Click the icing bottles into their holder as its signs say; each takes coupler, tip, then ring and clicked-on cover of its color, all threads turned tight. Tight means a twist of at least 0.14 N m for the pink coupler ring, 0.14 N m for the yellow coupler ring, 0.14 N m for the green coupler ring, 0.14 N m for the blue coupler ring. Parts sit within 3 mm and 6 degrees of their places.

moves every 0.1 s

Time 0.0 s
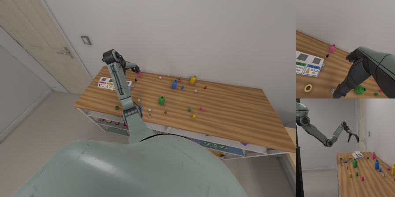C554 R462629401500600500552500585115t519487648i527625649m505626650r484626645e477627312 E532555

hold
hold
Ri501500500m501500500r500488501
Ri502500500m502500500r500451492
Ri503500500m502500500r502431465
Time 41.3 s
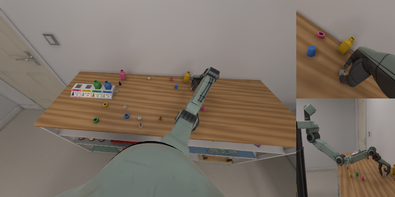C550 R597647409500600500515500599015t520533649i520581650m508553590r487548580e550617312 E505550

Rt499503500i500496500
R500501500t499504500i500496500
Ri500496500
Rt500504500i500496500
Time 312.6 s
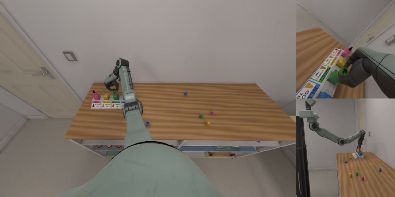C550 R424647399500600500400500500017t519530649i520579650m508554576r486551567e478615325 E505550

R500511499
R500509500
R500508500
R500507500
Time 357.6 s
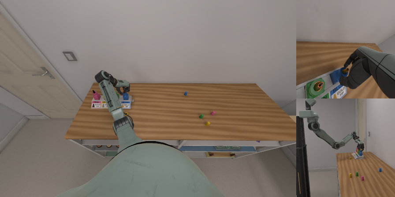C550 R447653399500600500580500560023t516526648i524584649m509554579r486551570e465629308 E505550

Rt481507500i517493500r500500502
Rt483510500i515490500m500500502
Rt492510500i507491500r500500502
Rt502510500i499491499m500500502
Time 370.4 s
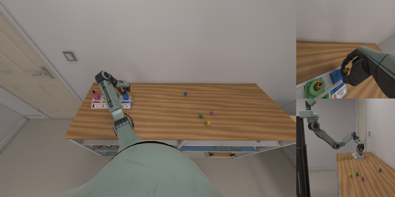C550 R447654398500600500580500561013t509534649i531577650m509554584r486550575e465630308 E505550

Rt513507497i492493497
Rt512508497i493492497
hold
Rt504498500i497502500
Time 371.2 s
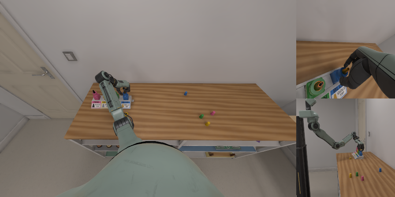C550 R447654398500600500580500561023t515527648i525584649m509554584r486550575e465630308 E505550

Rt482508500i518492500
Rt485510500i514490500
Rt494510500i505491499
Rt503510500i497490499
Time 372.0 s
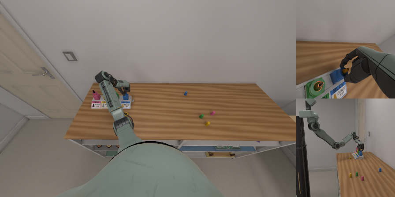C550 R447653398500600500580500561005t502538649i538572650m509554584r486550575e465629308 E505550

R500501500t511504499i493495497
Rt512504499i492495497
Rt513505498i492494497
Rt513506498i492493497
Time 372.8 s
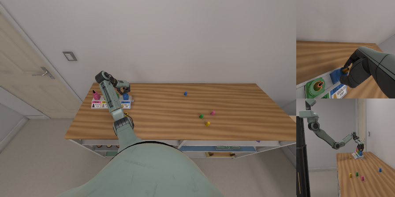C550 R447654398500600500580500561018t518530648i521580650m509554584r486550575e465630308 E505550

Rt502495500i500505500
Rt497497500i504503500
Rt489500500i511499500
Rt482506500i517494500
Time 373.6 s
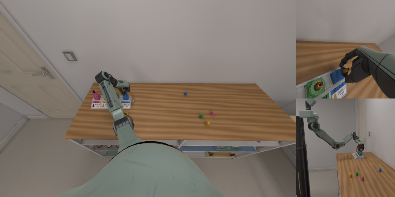C550 R447654398500600500580500561005t500539649i540571649m509554584r486550575e465629308 E505550

Rt508510499i493490497
Rt509505500i495493498
Rt510504500i495494498
Rt511504500i494495498
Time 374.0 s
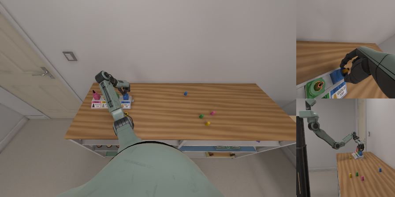C550 R447654399500600500580500561006t503538649i537572650m509554584r486550575e465629308 E505550

R500501500t511504499i492495498
Rt512505498i492495497
Rt512506498i492494497
Rt512507498i493493497
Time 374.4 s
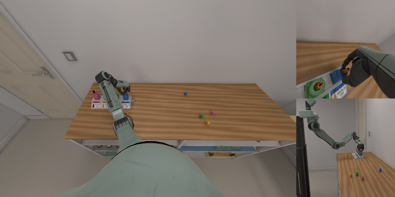C550 R447654398500600500580500561014t511532648i528578650m509554584r486550575e465630308 E505550

Rt511508498i494492498
Ri496492498
Rt503498500i498503500
Rt501495500i500505500
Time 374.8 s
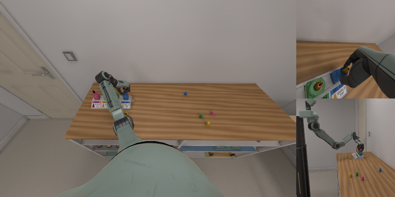C550 R447654398500600500580500561019t517529648i522581650m509554584r486550575e465630308 E505550

R500500500t499496500i502504500
Rt492499500i507501500
Rt486504500i513496500
Rt484509500i516492500
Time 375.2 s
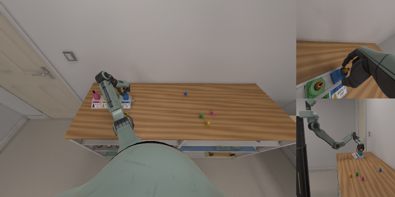C550 R447654398500600500580500561019t506529649i534581650m509554584r486550575e465630308 E505550

Rt489510499i511491499
Rt497509500i503491499
Rt505510499i496490498
Rt508510500i493490498
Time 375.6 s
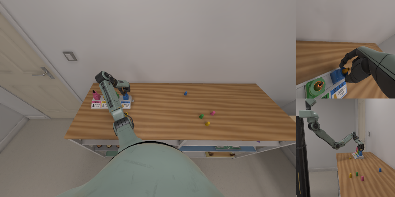C550 R447654398500600500580500561004t500539648i540571649m509554584r486550575e465630307 E505550

Rt508506500i494493498
Rt508505500
Ri496493498
Rt508505500i496493498
Rt508506500
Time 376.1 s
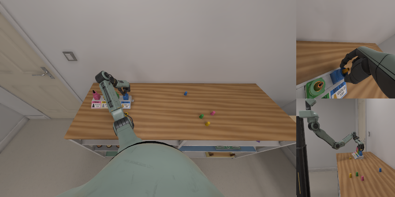C550 R447654398500600500580500561006t502538648i538572650m509554584r486550575e465630308 E505550

Rt508506500i495494498
Rt508506499
Rt509506499
Ri496493497
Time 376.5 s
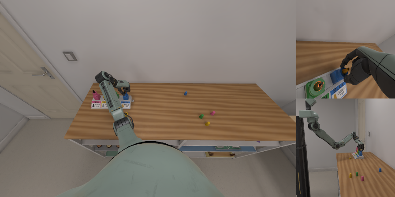C550 R447654398500600500580500561008t504536648i536574650m509554584r486550575e465630307 E505550

Rt505508499i497492497
Rt501503499i500497498
Rt497498500i503502500
Rt497496500i502503500
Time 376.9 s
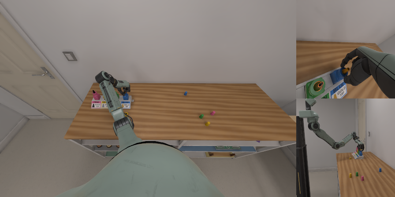C550 R447654398500600500580500561010t503535648i537575649m509554584r486550575e465630307 E505550

Rt502494500i498505500
Rt509493500i491507500
R500500500t515494500i486506500
Rt514496500i487504500
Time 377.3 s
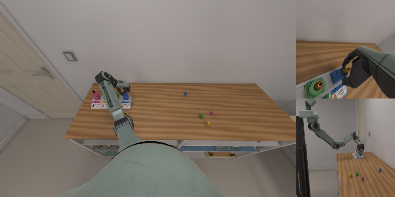C550 R447654398500600500580500561020t508529648i531582650m509554584r486550575e465630307 E505550

Rt498501500i502499500m500500501r500500501
Rt500500501i499501501m499499504r501499504
Rt504500500i496502500m499499505r501499505
Rt507499500i495503500m500499504
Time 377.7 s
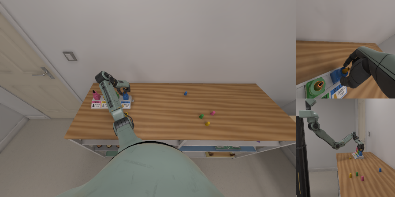C550 R447654398500600500580500561022t514527649i525584650m508553587r486549577e465630307 E505550

R500500501500495500500i497501500
R500500501500489500500
R500500500500478500500t500499500
R500500500500468500500
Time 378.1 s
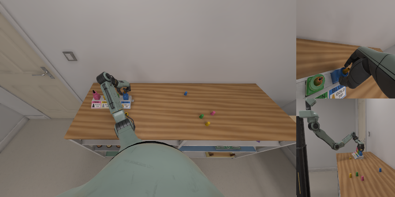C550 R447654399500600500567500574024t520527648i520586650m508553589r487549580e468633305 E505550

R501501500500463500500
R501501500500460501500
R501501500500459501500
R500500500500459501500
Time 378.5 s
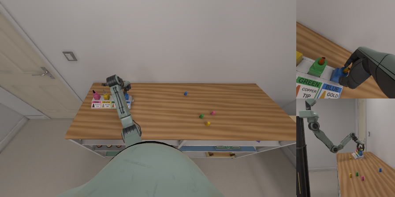C550 R447654399501600499514501599024t520526648i520586650m508553589r487549580e477640300 E505550

R500500500500459501500
R500501500500460501500
R500501501500460501500
R500500501500460501500
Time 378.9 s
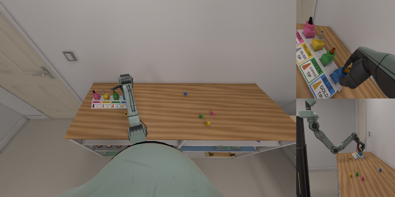C550 R447655399501600500454501589024t520526648i520586650m508553589r487549580e485641303 E505550

R500500500500459501500
R500500500499460501500
R500500500499462501500
R500500500499467501500
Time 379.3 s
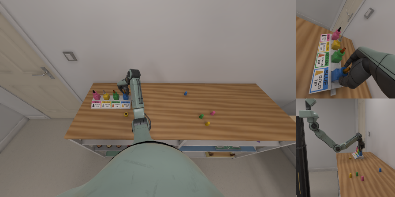C550 R447655399501600500411501546024t520526648i520586650m508553589r487549580e489634312 E505550

R500500500499477501500
R501500500499487501500
hold
R500499500500499500500
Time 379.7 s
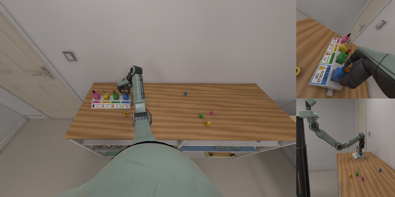C550 R447655399500600500403500524024t520526648i520586650m508553589r487549580e490629317 E505550

R499499500
hold
hold
R500500500500502500500t500501500i500498500
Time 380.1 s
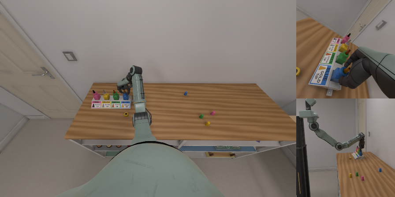C550 R447655399500600500403500524024t520526648i520586650m508553589r487549580e490629317 E505550

R500500500500503500500t500504500i500494500
R500500500500504500500t500507500i501491500
R500500500500506500500t500510500i501494500
R500500500500510500500t500501500i500497499
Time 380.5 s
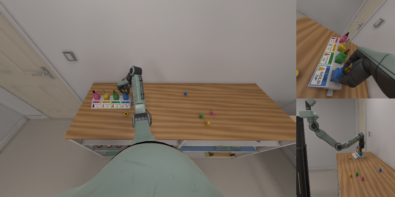C550 R447655399500600500405500530018t519530649i521581651m508553589r487549580e490630316 E505550

R500500500500515500500t500503499i500494498m500500498r500500498
R500501500500521500500t501504498i500493498m500499496r500500496
R500501500500525500500t502507499i501493499
R500500499500527500500m500500496r500500496
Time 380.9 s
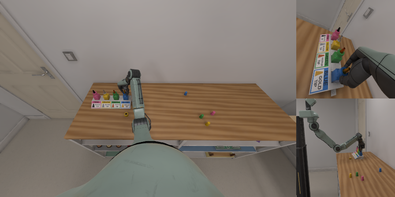C550 R447655399500600499418500558017t519529648i520579650m508552586r487549576e489636310 E505550

R500500499500528500500m500500496r500500497
R500500500500527499500m500500496r500500497
R500500500501526499500m500500496r500501497
R500500500501522500500
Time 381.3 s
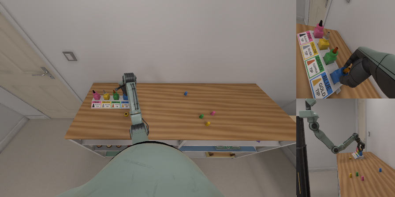C550 R447655399500600500449500586017t519530649i521579650m508552581r487549572e486640304 E505550

R500500499500517500500
R500500500500512499500t503506499m500501499r500501499
R500500500500507499500
R500500500
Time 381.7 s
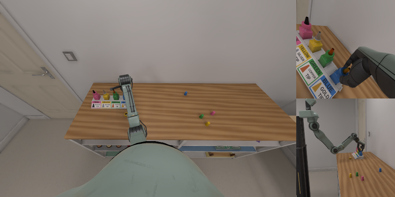C550 R447655399500600500466500594017t518530649i521579650m508553579r487550571e484641301 E505550

R500500500500501500500
hold
hold
R500500500500497500500t502503499i500497499
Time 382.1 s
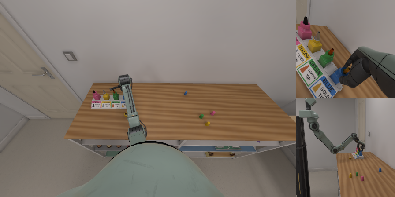C550 R447655399500600500467500594017t518530649i521579650m508553579r487551570e484641301 E505550

R500500500500492500500t501500500i500499500
R500500500500485500500t500499500i500501500
R500500500500477500500
R500501500500470500500t499499500i500501500
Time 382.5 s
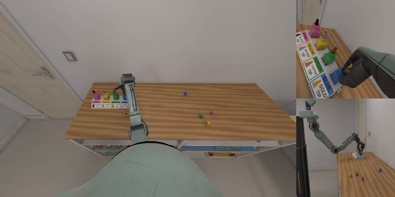C550 R447655399500600500446500584020t519528649i521581651m508553579r487551570e486640304 E505550

R500500500500466500500t499499500i500501500
R500500500499468501500t500495500i500505500m500500501
R501500500499474501500t500497500i499505500m500499505r500499504
R501500500500482500500t501499500m500500507r500499506
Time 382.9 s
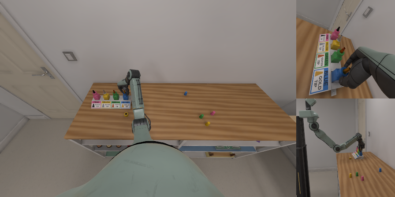C550 R447655399500600500414500551025t518525649i520585651m508553581r487550572e489634311 E505550

R500499499500489500500t501501500m499500507r500499506
Rm500499504r500499505
Rm500500503
Rm500500502
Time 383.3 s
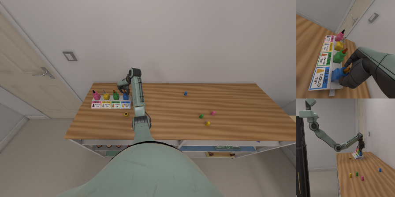C550 R447655399500600500409500542025t519525649i520587651m508552588r487549579e490633313 E505550

R500500500500500500500
Rt500502500i500496500r500500501
R500500500500501500500t500506500i500492500
R500500501500503500500t500509500
R500500501500506500500t500510500i501492500
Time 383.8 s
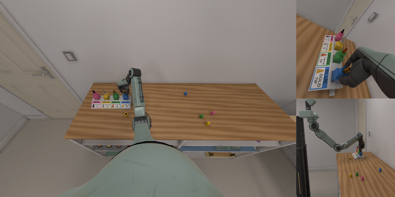C550 R447655399500600500410500544018t519529649i520581651m508552589r487548580e490633313 E505550

R500500500500509500500t500504499i501493498
R499500500500516500500t501511497i502486496m500500497r500500497
R499501500500522500500t503519494i503479493m500500496r500500496
R500500500500525500500t504521494i503479494m500500496
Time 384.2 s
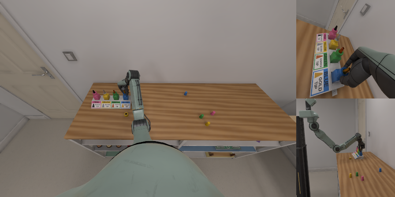C550 R447655399500600499423500564016t516530649i521578650m508552586r487549577e489637309 E505550

R501499500500527500500t506523494m500500496r500500496
R500499500501526500500m500500496
R500499500501525500500t509522495m500500496r500500497
R500499500500521499500m500500496r500501497
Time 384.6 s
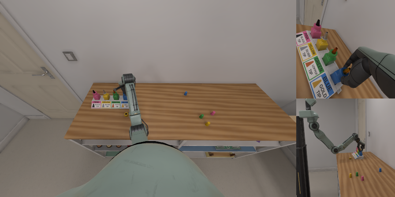C550 R447655399499600500453500588015t514531648i521578650m508552581r487549573e485641303 E505550

R500499500500516499500
R500499500500509500500t511522495m500500497r500501497
Rt513522495m500501497r500501497
hold
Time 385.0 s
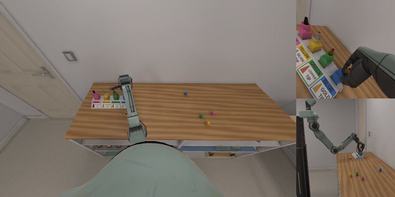C550 R447655399499600500467500594015t513530648i522577650m508553577r487550569e484641301 E505550

Rt515522494m500501499r499501498
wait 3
R501499499t516522494r500501500
hold
hold
R500498499t512517496i501486496
Rt504506499i500495499
Rt499500500i500500499
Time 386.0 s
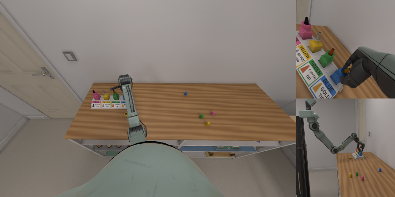C550 R447655399499600500466500594017t515530648i521578650m508554576r486552567e484641301 E505550

Rt500499500i500501500
R501498500
Rt501499500
Rt500497500i500502500
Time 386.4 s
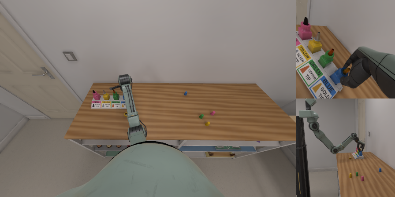C550 R447655399499600500467500594019t515528648i521580651m508554576r486552567e484641302 E505550

Rt502494500i499507499m500499504r500498503
Rt503492500i498511499m500499508r501497507
R500501500t503491500i498511499m500498509r501497508
Rt502492500i499509500m500500507r500499507
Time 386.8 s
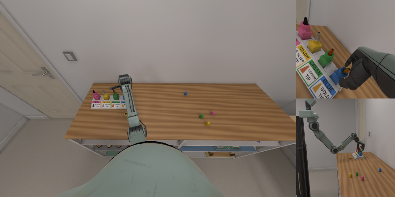C550 R447655399500600500467500594032t517520648i520591650m508552584r487549574e484641302 E505550

Rt502496500m500500505r500500505
Ri500502500
Rm500500502r500500502
R500496500
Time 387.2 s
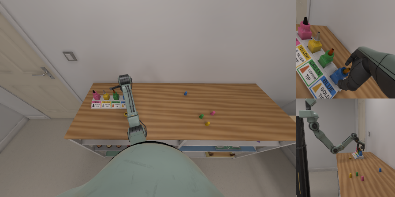C550 R447655399500600500467500594039t519516648i519596650m508552589r487549579e484641302 E505550

R500491499
R500485498
R500480496500499499500
R501477492500497499500
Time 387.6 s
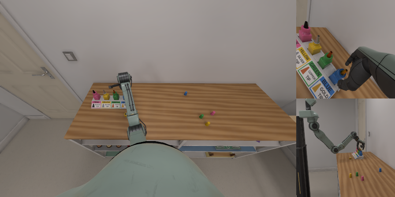C550 R447649398500600500467500594039t520516648i519596650m508552589r487549580e483640303 E505550

R501477488500496500500
R502482484500495500500
R503488480499493500500
R503497476499492500500
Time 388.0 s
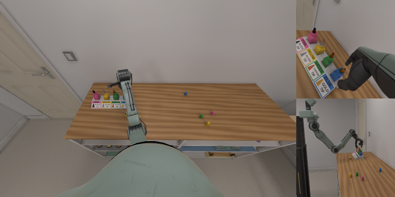C550 R448641391500600500459500591039t520516648i519596650m508552589r487549580e483640303 E505550

R503506472499490500500
R504516467499489500500
R505523465499489500500
R505529465499489500500
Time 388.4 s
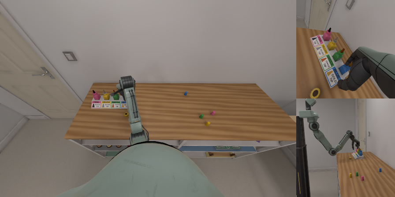C550 R449647377500600500445500584039t520516648i519596650m508552589r487549580e487647294 E505550

R504534468499489500500
R503536473500491500500
R503536476500492500500
R502532480499493501500
